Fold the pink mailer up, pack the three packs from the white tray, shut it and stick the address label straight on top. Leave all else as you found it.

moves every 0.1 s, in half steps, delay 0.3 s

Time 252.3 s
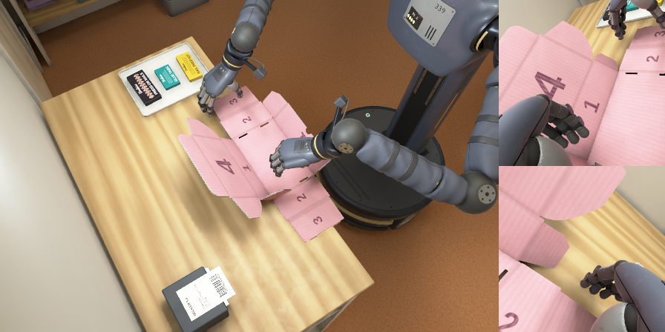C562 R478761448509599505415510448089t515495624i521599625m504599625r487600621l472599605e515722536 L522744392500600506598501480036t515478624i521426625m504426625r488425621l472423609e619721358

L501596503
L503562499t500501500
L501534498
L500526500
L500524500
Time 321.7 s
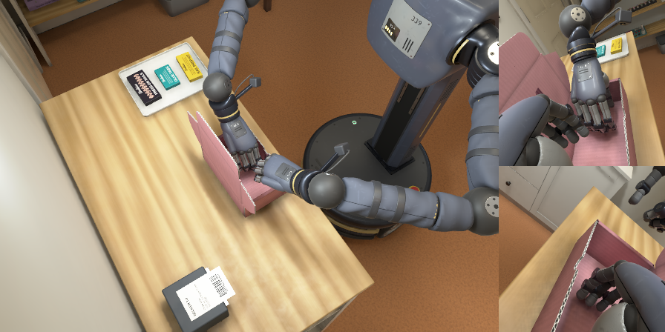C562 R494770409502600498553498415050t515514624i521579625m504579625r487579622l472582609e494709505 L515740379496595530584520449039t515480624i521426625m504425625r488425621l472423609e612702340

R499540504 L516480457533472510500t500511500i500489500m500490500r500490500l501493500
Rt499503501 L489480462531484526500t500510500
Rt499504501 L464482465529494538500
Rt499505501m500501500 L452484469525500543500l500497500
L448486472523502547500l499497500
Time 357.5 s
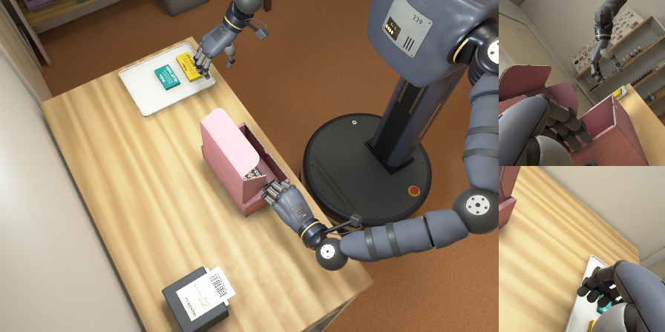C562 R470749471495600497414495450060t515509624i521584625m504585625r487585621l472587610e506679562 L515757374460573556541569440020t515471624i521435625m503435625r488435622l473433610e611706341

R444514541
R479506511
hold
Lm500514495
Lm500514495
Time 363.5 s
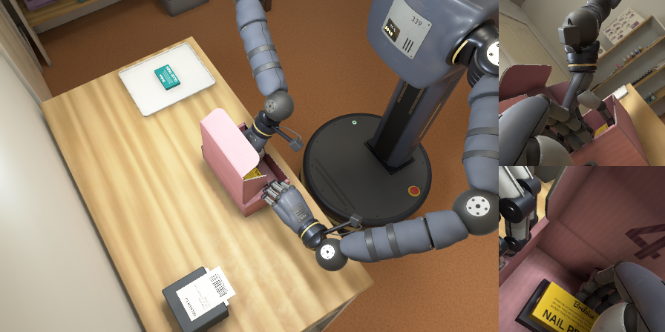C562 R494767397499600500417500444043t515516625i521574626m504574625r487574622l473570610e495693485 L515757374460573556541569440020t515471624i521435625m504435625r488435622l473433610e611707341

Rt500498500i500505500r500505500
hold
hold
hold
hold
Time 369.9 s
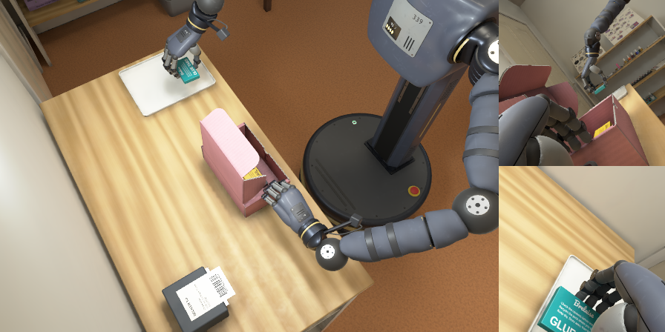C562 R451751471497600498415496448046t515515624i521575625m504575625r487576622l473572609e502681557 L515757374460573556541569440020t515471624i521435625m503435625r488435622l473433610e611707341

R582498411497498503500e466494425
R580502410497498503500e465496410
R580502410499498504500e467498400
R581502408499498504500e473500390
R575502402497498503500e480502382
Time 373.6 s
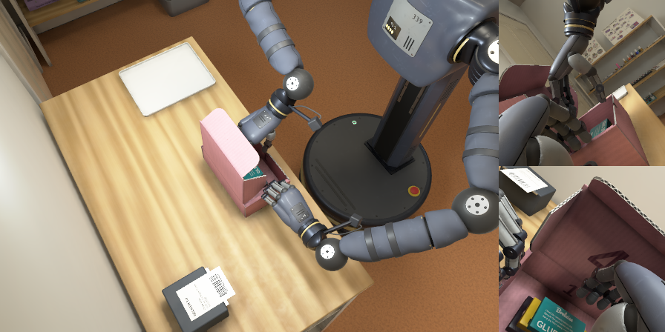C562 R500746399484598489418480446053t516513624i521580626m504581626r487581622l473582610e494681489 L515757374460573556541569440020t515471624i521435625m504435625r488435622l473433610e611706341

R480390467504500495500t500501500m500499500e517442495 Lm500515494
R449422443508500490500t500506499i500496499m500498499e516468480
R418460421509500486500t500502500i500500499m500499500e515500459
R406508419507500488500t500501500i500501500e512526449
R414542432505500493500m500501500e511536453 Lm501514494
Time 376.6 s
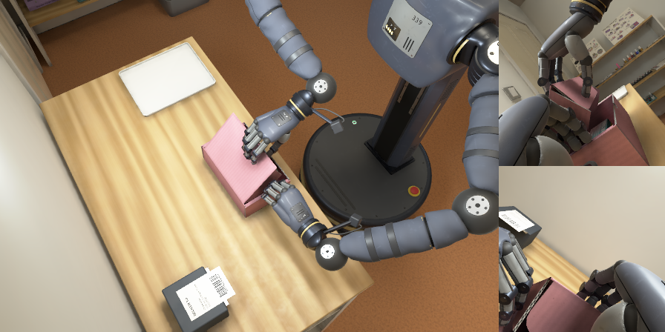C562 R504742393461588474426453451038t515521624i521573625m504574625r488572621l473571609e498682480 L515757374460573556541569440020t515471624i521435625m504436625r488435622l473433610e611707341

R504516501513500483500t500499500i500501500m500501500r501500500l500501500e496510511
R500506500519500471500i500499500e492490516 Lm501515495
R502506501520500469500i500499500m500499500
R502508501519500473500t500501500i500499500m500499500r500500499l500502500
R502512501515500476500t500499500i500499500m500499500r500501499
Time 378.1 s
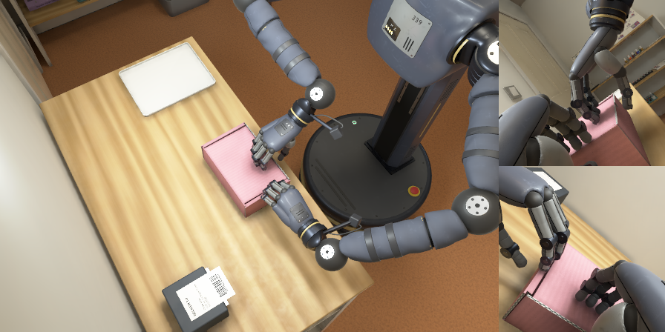C562 R511756397482598488419478446044t515518624i521576624m504577624r488575621l473574609e497694482 L515757374460573556541569440020t515471624i521435625m505435625r488435622l473433610e611707341

R488478508501490498500t500508501i500493501m500492501r500492500l500496500 L499482485496490492500t500502500i500499500m500513494r500498500l500498500
R479450522497476501500t500512501i500489501m500489501r500490500 L494448470493480489500
R466450534492464505500t500511500i500489500m500489500r500496500l500496500 L486438458492466486500m499500499
R462476550487456506500t501512497i500493498m500496499r500496500l500496500e473476618 L480454456491458484500m499489504
R458492555486450508500t500502500i500498500m500497500 L475466452491454484500m499487505
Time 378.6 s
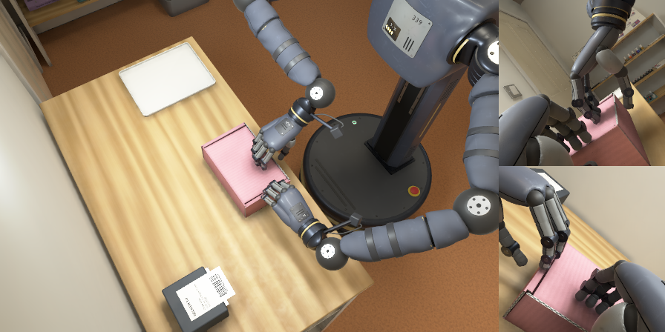C562 R511755398482598487420478444041t515519624i521575625m504575625r488573621l473573609e496693485 L515756373460574554544567441017t515471624i521435625m505443623r488435622l473433610e612705340

R455498552486448508500t501510497i500494498m500498499 L469472450490452486500
R455500552488450508500t502519493i499488497m500495498 L469476450490452486500
R458498551486450508500t500497500i500501500m500499500 L471472451490452486500m500498501
R461498547485450505500t499490503m500501501 L471472451492452486500
R464500544484450503500 L469474450492452488500
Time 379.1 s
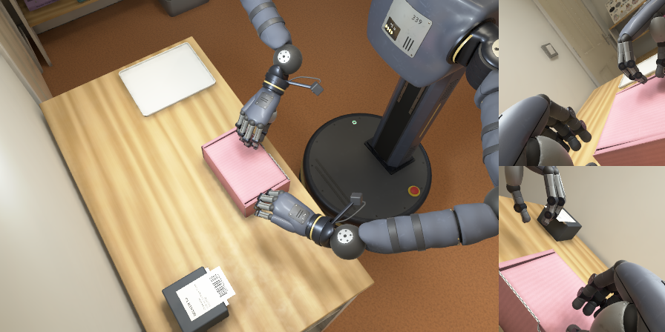C562 R500748409485594471451467419017t515532624i521563625m504565625r488565621l473567609e490688516 L508745359454583531572555458023t515473624i521434625m504435625r488433622l473431610e620692337

R470506534483450500500 L471486447492452499500
R478512526480452497500 L473496447493452512500
R481512523481452495500 L474508448495454519500
R483512523481450495500e497526490 L474512448494454521500e501532498
R483514523481450495500 L474512450494454523500e485560499
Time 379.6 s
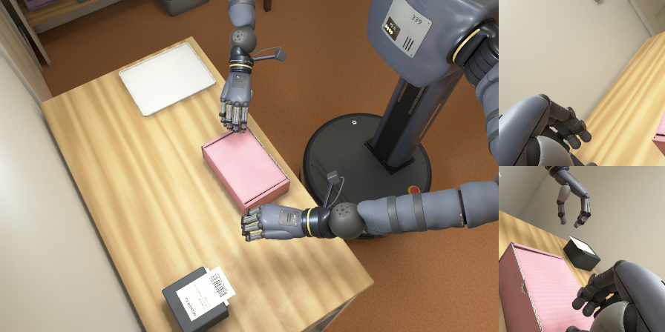C562 R490748421498589454493454412019t515530625i521564625m504564625r488565621l473567609e493685538 L500738344454589504589546492024t515473624i521434625m504434626r488433622l473431610e616675338

R479518522481452495500 L471510453494456523500
R469524510482458496500 L472514449494454523500
R463532497486466497500 L474510454494458523500
R474530495492480499500 L485508471496474516500
R489522496
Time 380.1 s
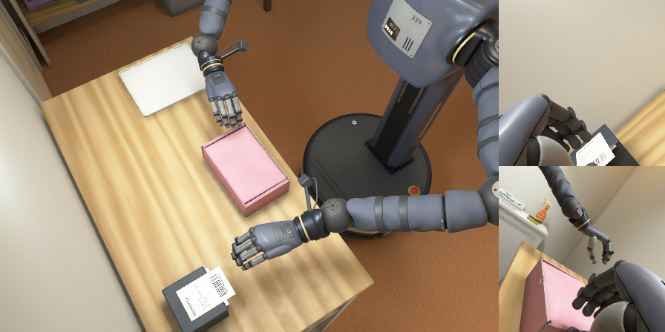C562 R485752427525578443529438427020t515529625i521564625m504564625r488565621l473567609e493693534 L493740330442578477574562525024t515473624i521434625m504434626r488433622l473431610e613688338

R496518499
R498518499
hold
R499516497m500497500
Rm500496500
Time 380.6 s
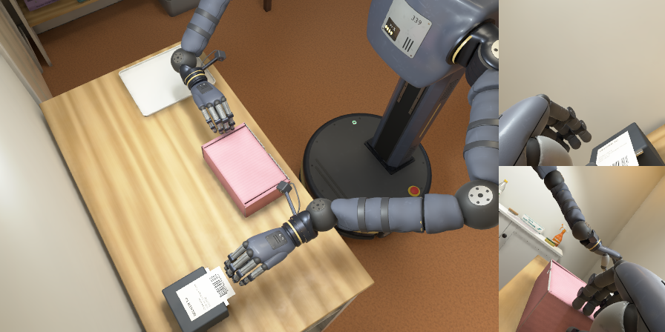C562 R480758426535574442539432438021t515529625i521564625m504566625r488565621l473567609e492701521 L489741323439570463560571537024t515473624i521434625m504434626r488433622l473431610e607695340

Ri500498500m500495500
Rm500494500
Ri499498500m500493500
Ri499498500 L499502497
Rm500493500 L501500498e498490499
Ri500498500 L501500498e498490499
Rm500492499 Le503496499
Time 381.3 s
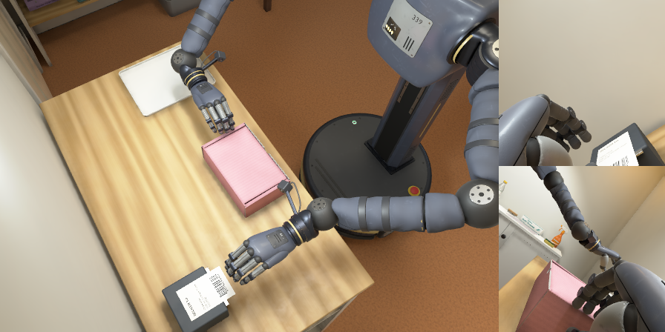C562 R480758427535573442539432438022t515529625i521565626m504567625r488565621l473567609e492702521 L489741323439570463560571537024t515473624i521434625m504434626r488433622l473431610e607695340

hold
hold
L494532498495500507500
Rm500492498 L491562497490498515500
L486576493489498517500e477570521
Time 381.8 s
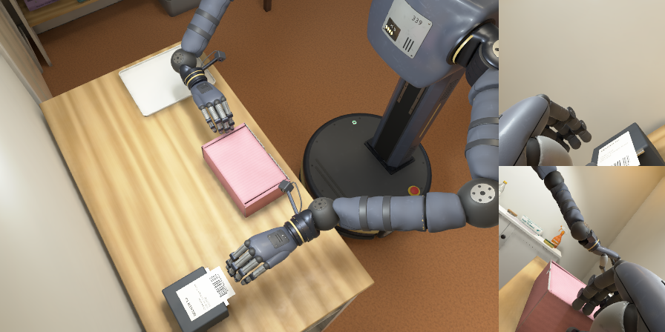C562 R480758426535573441539432439021t515529625i521564626m504566626r488565621l473567609e492702521 L490741323439570463560571537024t515473624i521434625m504434626r488433622l473431610e607694340

Ri500500499m500491498 L478568490490500515500e467558526
L465546481e458540527
L454524474499500504500t500497500i500504500m500505500r500504500l500505500e454524528
Ri500501500 L466508481t500496500i500505500m500506500r500505500
Rm500491498 L488504493r500505500l500506500
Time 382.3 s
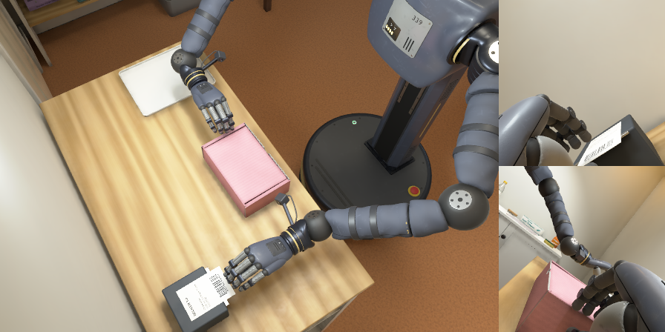C562 R480758426535573441540432439020t515529625i521563625m504565626r488565621l473567609e492702521 L487753321432560458551580532024t515473624i521434625m504434626r488433622l473431610e602707344

L499500497t500497501i500505500m500506500r500505500l500506499
L501498498t500497500i500505500m500506500r500505500l500506500
L500500500t500496500i500505500m500506500r500505500l500506500
Rm500490498 L500500500t500495500i499505500m500506500r500505500l500505500
Rm500490497 L500502500t500496500i499505500m500501499r500505500l500506500
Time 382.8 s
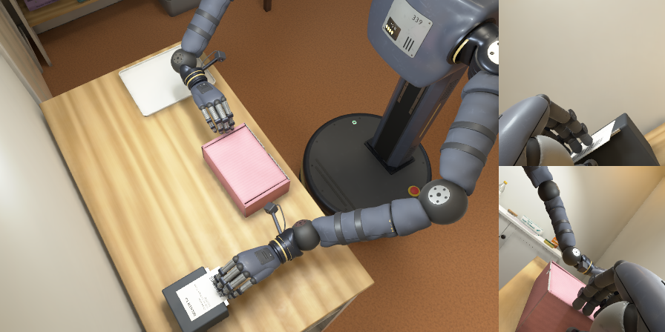C562 R480758426535573441540432439021t515529625i521564625m504565626r488565621l473567609e492702521 L481756318431558457550581531014t515469624i521439625m504440626r488439622l472438609e596710348

L500502500t500495500i500506500r500505500
Rm501490497 L500502500t500497499i500502499m501504498r500507500l500505500
Rm501490497 L500502500t501493498i500504498
Lt501490496i499506497m500505499r500503499
L498500499t501489496r501503498
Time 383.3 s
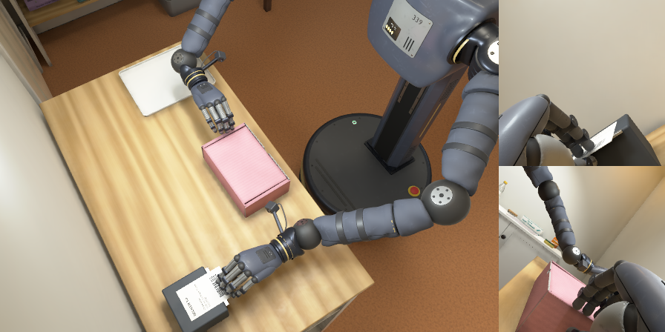C562 R480758426535573441540432439021t515529625i521564625m504565625r488565621l473567609e492702521 L482755318431558457549581531004t515464625i521446626m504445625r487447622l472447610e597710347

L496484499t501489496i499506498m500505498r501504498l500501500
Rm500489497 L495464496t501491497m501505498
L496450499i500505498r501503498
L500448500t501493498i500505498r500501500e514466486
L503450503e514466486
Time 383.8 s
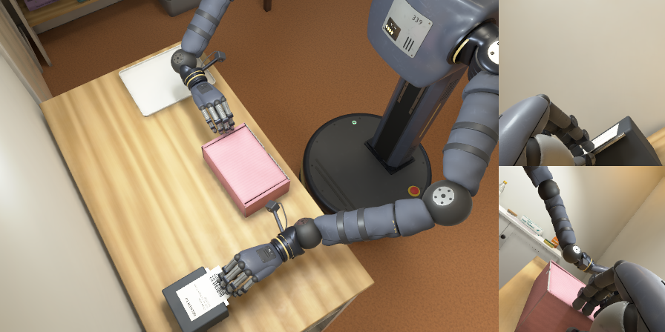C562 R480758426535573441539432439020t515529625i521564625m505565625r488565621l473567609e492702521 L482753318431558457549581531000t515461623i521448625m504448625r487449622l472450609e598709346

Rm500489497 L507452505r500499501e518468485
L509452505r500501500e522470487
L509456503e521472489
L504474501
L497494501
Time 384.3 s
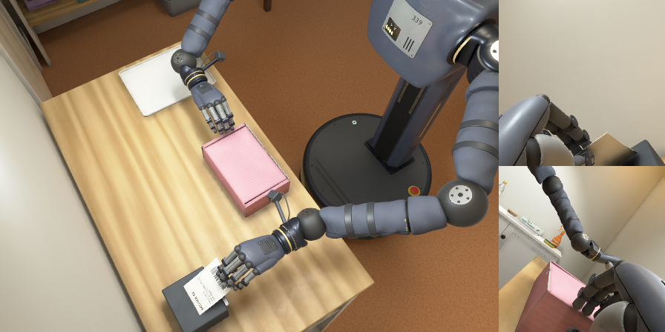C562 R480758426535573441539432439020t515529625i521564625m504565625r488565621l473567609e492702521 L483739319431559457550581531000t515460623i521448625m504449625r488452621l472451609e602700343

hold
hold
Lt500494498i500506498m500504498
hold
Rm500488497 L496504499
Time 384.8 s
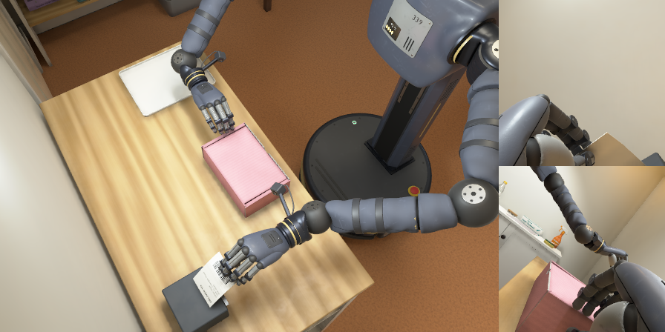C562 R480758426535573441540432439020t515529625i521564625m504565625r488565621l473567609e492701521 L484733320431559457550581531000t515460623i521448625m504449625r488453621l472451609e604697341

hold
hold
L512484515500510494500
L524466532500520489500
L525472537501530485500
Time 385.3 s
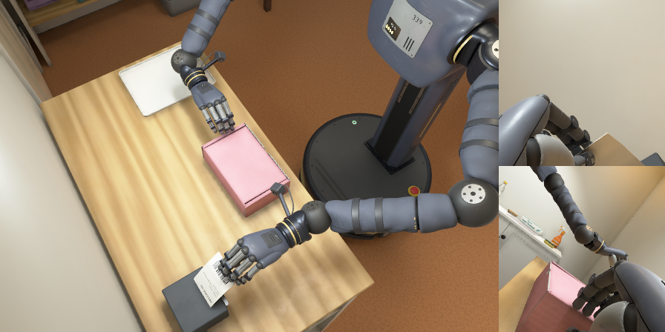C562 R480757426535573441540432439020t515529625i521564625m504565625r488565621l473567609e492701521 L484733320431558457550581531000t515460623i521448625m504449625r488453621l472451609e604697341

L514490537502538482500
L508498535502540482500e529470491
L506500534501540481500e519474494
L506500534501540479500
L506498536501542479500
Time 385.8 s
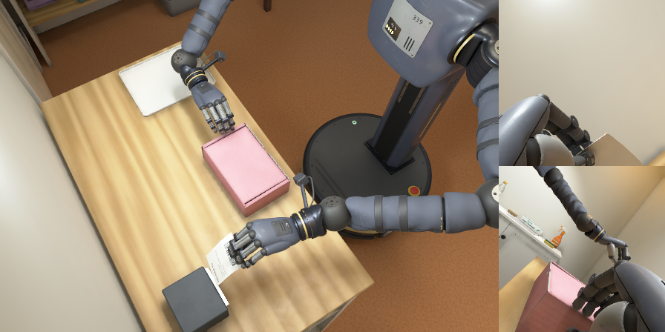C562 R480757426535573441540431439020t515529625i521564625m504564625r488565621l473567609e492702521 L489727329430567475565574517000t515460623i521448625m504449625r488453621l472451609e613690338

Rm501489496 L506500536501542479500
L506500536502540482500
L505500538502540482500m500505498
L505502538501540481500
L506500541502542484500
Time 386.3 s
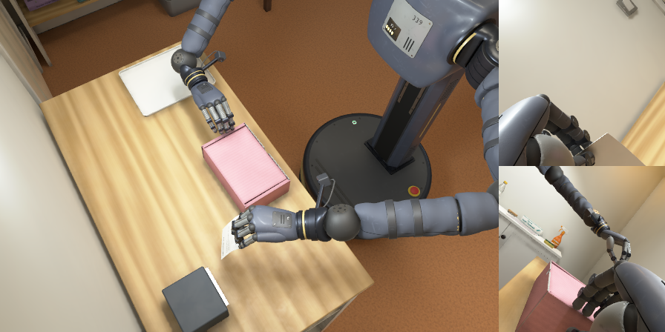C562 R480757426535573441540432439020t515529625i521564625m504564625r488565621l473567609e492702521 L492727341439579501579561489000t515460623i521448625m504449625r488453621l472451609e617686337

Rm500490497 L507502545506542489500
L511508547514536503500
L512512549521530518500
L515514546524526526500
Rm500490497 L513516545526524529500
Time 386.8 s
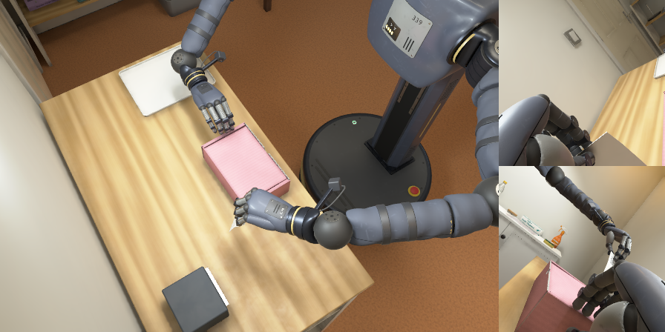C562 R480757426535573441539432439020t515529625i521564625m504564625r488565621l473567609e492702521 L495727353454585524576552461000t515460623i521448625m504450625r488453621l472451609e612688338

L512516547526524529500
L510514548526524527500
L510514548526524527500
Rm500490498 L511516547526524529500
L511516547524524528500
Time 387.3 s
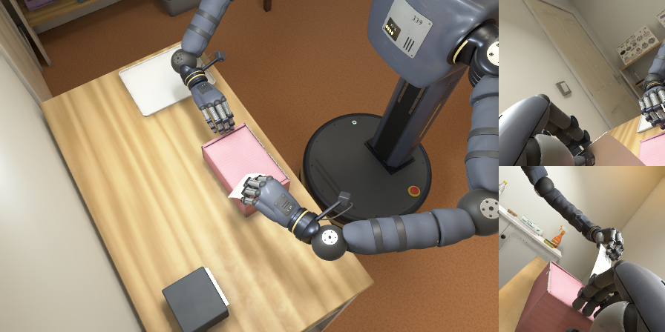C562 R480757426535573441540432439020t515529625i521564625m504564625r488565621l473567609e492702521 L499729368444564553550577460000t515460623i521448625m504450625r488453621l472451609e613706340

L505518549523522525500
L491530548515514516500
R499512497508500501500t500505500i500498501m500494499r500497500l500495500 L474542546
R503480486515502506500t500506500i500497501m500498500r500496500 L468548546
R509450471526502512500t500506500i500496501m500499500r500496500l500495500 L470548542499500497500
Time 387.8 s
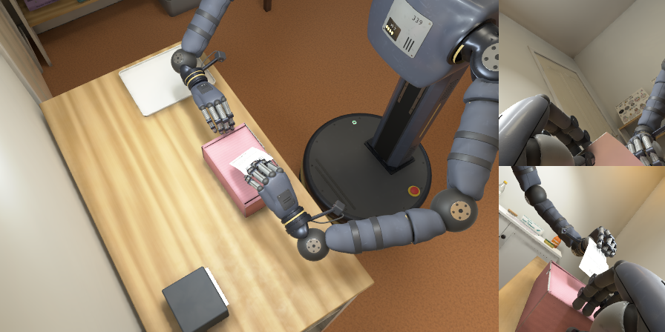C562 R480757426535573441540432439020t515529625i521564625m504565625r488565621l473567609e492702521 L502732382445535576520594471000t515460623i521448625m504450625r488453621l472451609e606722348

R520446452535500519500t500506499i500494499r500496500l500494500 L486540520495500496500
R529464440542500526500t500506500i500493500m500502500r500496500 L503532499491500495500
R528478436545500527500t500505500i500493500r500496500l500494500 L509530486486500491500
R526484435547500528500t500504500i500494500r500496500l500494500 L509528486481500487500t500494498m501505497
R529496434545500527500t500502499i500497499m500498500r500495500l500497500e525426392 L505524491477500483500
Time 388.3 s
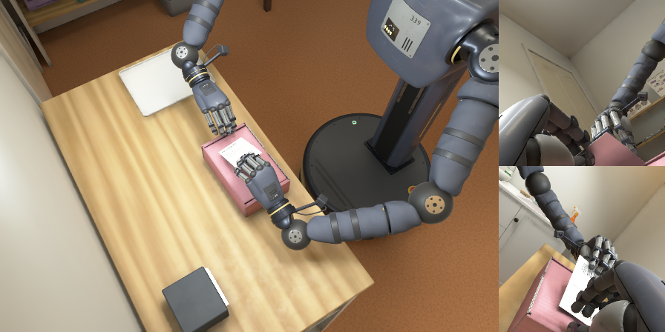C562 R483750419526587458546451426009t515537624i521559626m504563625r488560621l473560610e490689519 L496744391446536576521593470000t515460623i521448625m504450625r488453621l472451609e598729355

R530508436540500525500t500506498i500496498m500496499r500495500e531454394 L504518495471500481500
R518508462523502517500t501510497i500494498m500495499e521476431 L503512499470500478500
R507502488t501511496i500494498 L499506502472500479500
R499500502500500500500t500500501i500498500m500498501r500499500l500499500 L497504503481500487500
Rm500497501
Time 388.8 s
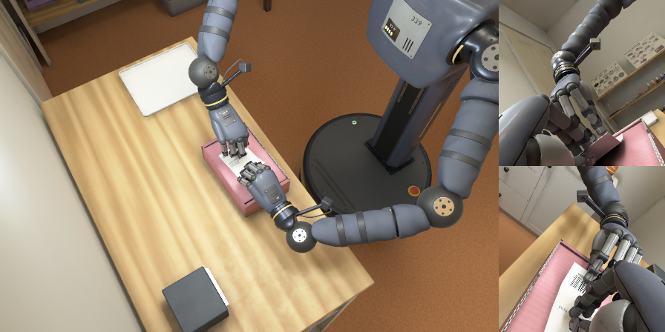C562 R490749403503600496553495415000t515542624i521553625m504561625r488553621l473554610e495669493 L498751388454559566534581452000t516461623i521449625m505450625r488453621l472451609e600723351

Rm500496501 L500502500498500499500
Rt501501500m500495500
Rm500494500
Rt501503499i500497499m500499499 Lt500492498i499505498m500503499r500502499
Rt501507497i499495498m500499499
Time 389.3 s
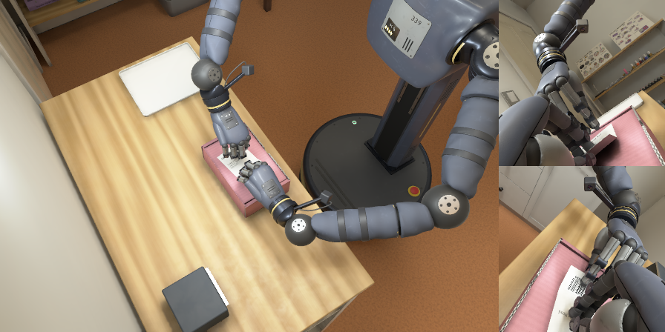C562 R489749403502600497553497415000t514542625i521552626m504556626r488551621l473553610e496667490 L498752388459569559540572443000t516462624i521449625m505451624r488452622l472451609e600717348

R501500503t501506498m500501499 L502500501
R503498503i499496499 L503498503
R501498503i500496499 L501498503
Lt500491497i500506498m500504498r501503499
hold
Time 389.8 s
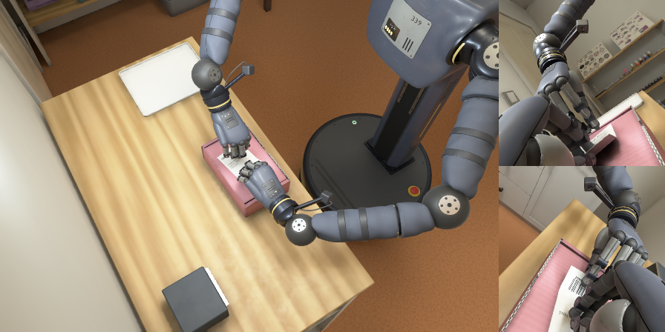C562 R490749403502600497553497415000t514543624i521552626m504553625r488551621l473553610e496667490 L498752388459569559540572443000t516462624i521449625m505451625r487453621l472451609e601717348

hold
L500500500500504500500
L498500499500508500500
L496500499500508500500
L496500499500508500500
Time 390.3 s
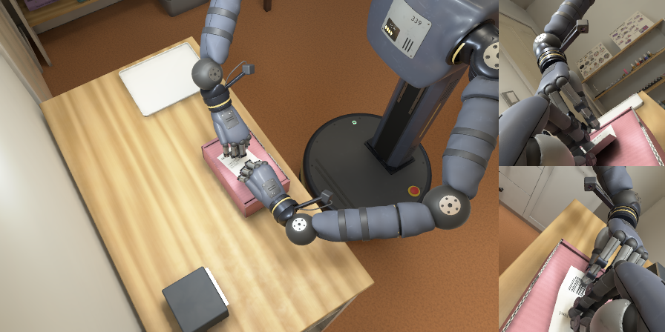C562 R490749404502600497553497415000t514543624i521552626m504554625r488551621l473553610e496667491 L498752389459569559540572443000t516462624i521449625m505451624r488454621l472451609e601717348

L496500499500510500500
Rt501504498 L497502497500510500500
L496502499501508498500
Rt501504499i500496499 L496502499499508497500
Rt501504499 L496500499498510499500
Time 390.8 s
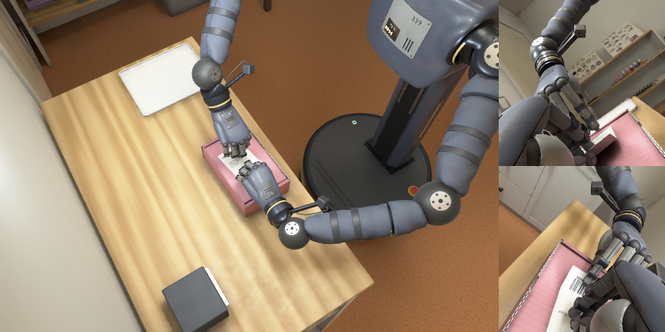C562 R490749404502600497553497415000t514543624i521552626m504554625r488551621l473553610e496667491 L498751388464569563534572440000t516461624i521449625m505451624r488454621l472451609e596716350

L496500499500508500500
L498500499500504500500
L500500500500502500500
hold
Ri499497499
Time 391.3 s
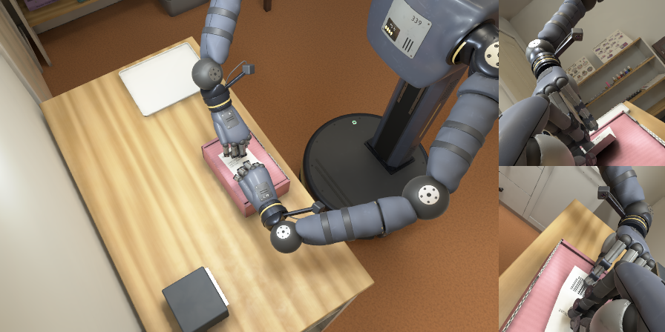C562 R490749404502600497553497415000t514543624i522552626m504554625r488551621l473553610e496667491 L497752388469569565530572437000t516462624i521449625m505451624r488455621l472451609e590716353

Lt499493498i499504498m500502499
R501504498 L499500502t500498499i500501499m500501499r500501500
R502508494 L499498504t500501500i500499500m500499500r500499500l500499500
R502510494e496518500 L498498506t500502500i500498500m500498500r500497500l500497500
R502510494i500497499e494520504 L499498504t500503500i500496500m500496500r500495500l500496500
R500510496 L499496504500498500500t500505500i500495500m500495500r500495500l500495500
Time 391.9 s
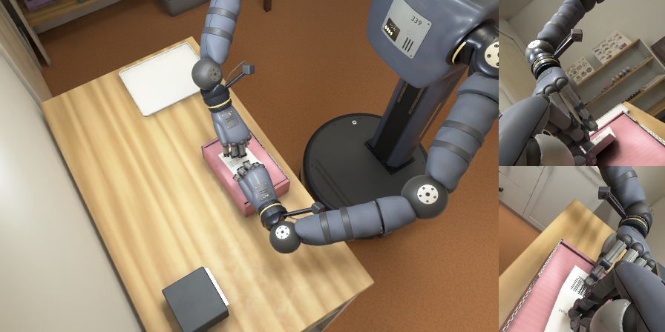C562 R490749403502600497553497415000t514543624i521552626m504554625r488551621l473553610e496667491 L497752388469569565530572437000t516462624i521448625m505451624r488455621l472451609e590716353

R500508494t501504498 L499496504t500506500i500493500m500491501r500489501l500491500
R504506495500498500500t501504498i500498499 L501498503t499506500m500491501r500491500
R503502497 Lm499489502r500491501l500494500
Lt499503500m499488503l500496500
Rt501505499m500502501 L498496506m499487504
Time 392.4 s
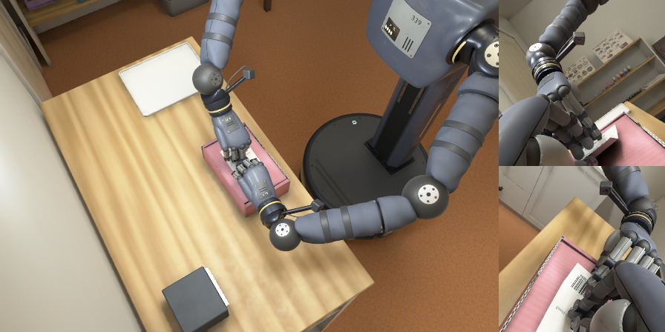C562 R490752402502600497553497415000t514542624i522551626m504552624r488551621l473553610e495671490 L497751389469570565530572437006t516467624i521443625m505449623r488448621l472444609e590715353

Lm499487504
Rt501505498i500501500 Lt499500500m499486504
Rt501504498 Lt500499500m499486505
hold
Rt501505498m500503501 Lt500499500m500486505
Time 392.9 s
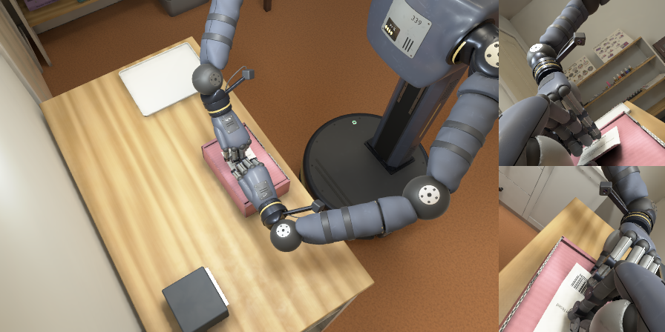C562 R490752402502600496553496415000t514541624i522549625m504550624r488551621l473553610e495671490 L497751388468570565531572438014t515471624i521440625m504444623r488439622l472437609e591716353

hold
L501494509500498500500t500499500m500487504
L505494510500494500500
L504494512499494502500m499487503
L504494512499496502500t500499500
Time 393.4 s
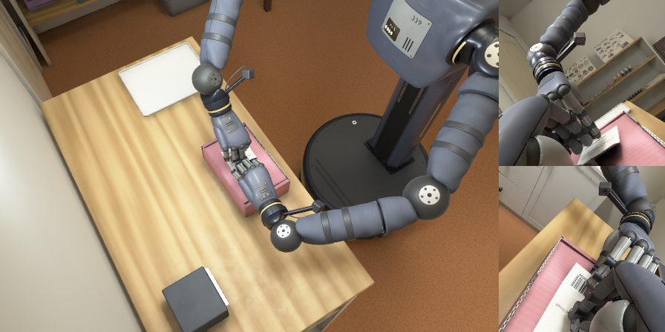C562 R490752402502600496553496415000t514540624i521549625m504549624r488551621l473553610e495671490 L497751388468570565531572438014t515470624i521440625m504441625r488439622l472437609e591716353

L504494512499496502500t500499501m500487503
L504494512500496500500
hold
Lt501499500
Ri501502500
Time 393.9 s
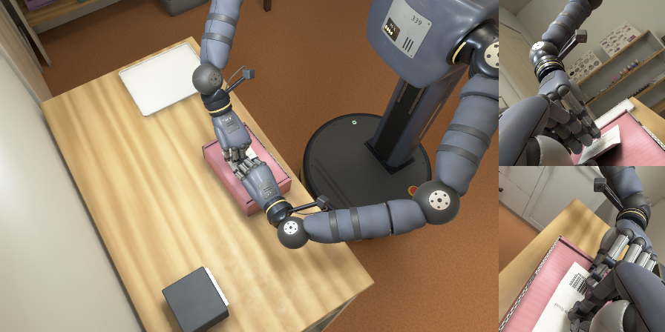C562 R490752402502600496553495416000t514540624i521549625m505549624r488551621l473553610e495671491 L498751388464570562535572440014t514469624i521440625m503440625r488439622l472437609e596716350

Rt500505498
L500494511
L500490511t501500499m501487503
L500488511499502502500
L500490511499498502500
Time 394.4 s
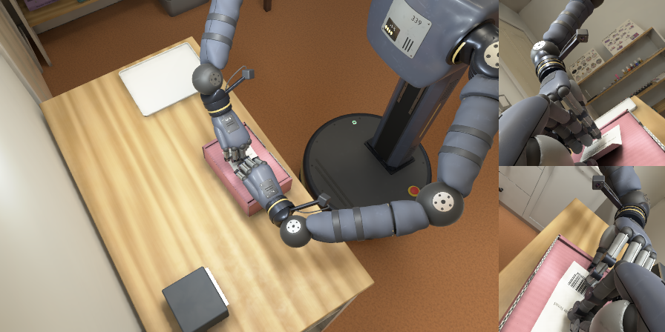C562 R490752402502600496553495416000t514541624i522549625m505549624r488551621l473553610e495671491 L498751389464570562536572440013t515468625i521440625m504440625r488439622l472437609e597716349

Ri500502500 L502492511499494502500t501501500
L504496512500494500500
L504498512500494500500
L504498512500494500500m499490502
L503498510500494500500m499492502
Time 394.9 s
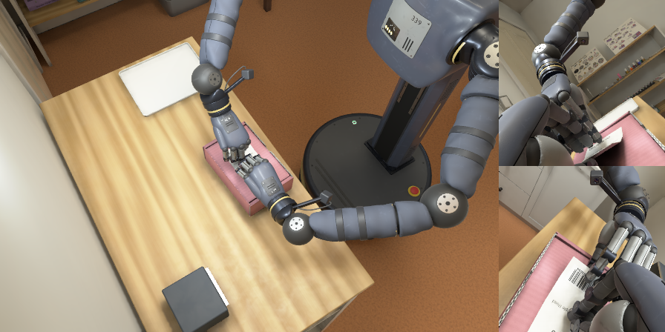C562 R489752402502600496553496415000t513540623i522549625m504549624r488551621l473553610e495672490 L499750389461570560537572441014t515468624i521440625m505438626r488439622l472437609e600716348

hold
Lm499496501
Lm498497501
Lm498498501
R504498506 Lm498498501
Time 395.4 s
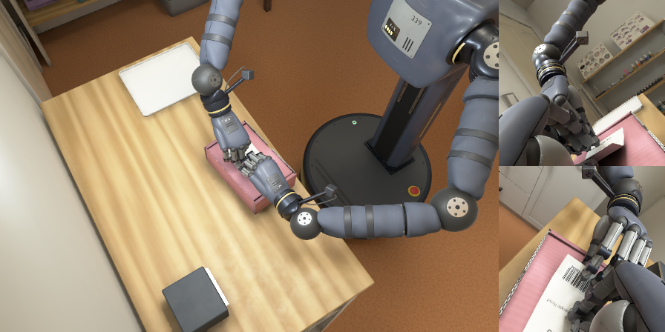C562 R490752402502600497553496415000t513541623i522549625m504550624r488551621l473553610e495672490 L501750391458569559540572444017t515469624i521440625m505434627r488439622l472437609e604716346

R499494521499494502500 Lm499499500
R491492537499490502500t501504499 Lm499500500
R483494545500490500500 Lt499500500m500501500
R481500546500490500500 Lm501504499
R482508542500492500500 Lm501504498
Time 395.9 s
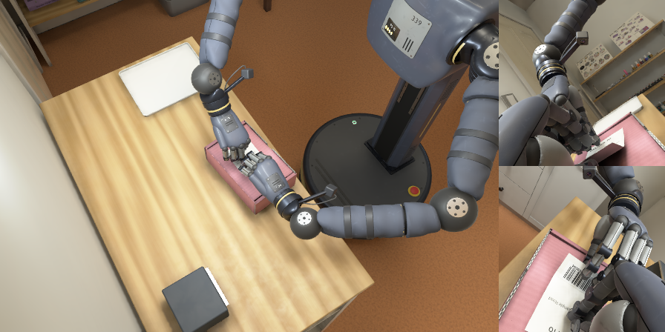C562 R489752404502600497554496416000t513541623i522549625m504552624r488551621l473553610e495671492 L500750391458569559540572443017t516469624i521440625m503435627r488439622l472437609e604716346

R486514531502494501500 Lt499501500i500504500m501508498r500506500l500506500
R492518516 L501502498m500506499
R499518504 Li500504500r500506500l501506500
R500516500e497518503 L503502499i500504500m500504500r500506499l501506500
R500514500t501505499i500501500e496522505 L503502499i500504500m500504500
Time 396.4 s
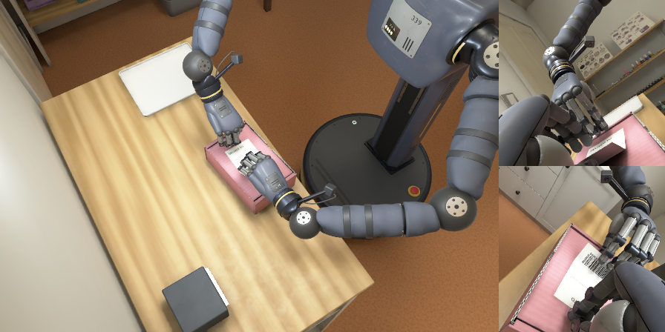C562 R485753415502600497560496420000t513541623i522549625m504553625r488551621l473553610e493672500 L500749391458570559541572443014t516469624i521440625m504439625r488440622l472438609e603716346

R500516500t501509497i500499499m500499499 L503504499i500505500m500504500
Rt502512496i500497498m500498499 L501504498t501498500i500502500m500499500r500502500l500502500
Rt502512496 Lt502494499i500501499m500499500
L498500499t502490497i499502498m500500499
Ri499497499 L497492503499500497500t502489497i499503498m500502499
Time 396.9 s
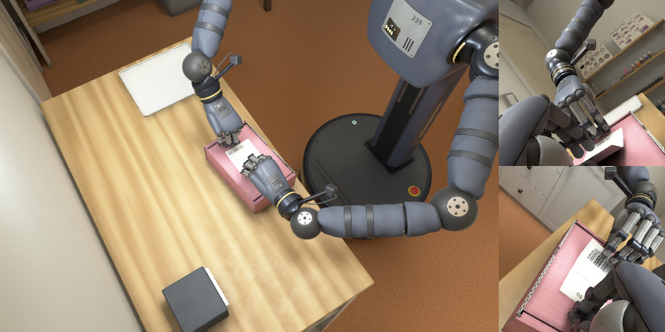C562 R484754415502600497560497420000t513542623i522549625m504553625r488551621l473553610e492675500 L501750391458570558540572443008t514470624i521447625m504447625r488449621l473447610e604716346

Rt502512497 L496484505495500496500
L495482507495500496500t502494499i500503499m500502500r500501500l500501500
Ri499496498 L493484508495500496500i500504499
Rt502510497i499496498m500499500 L493484508495500496500i500505499m500502500r500502500l500502500
Rt502509497i499497499 L493486506
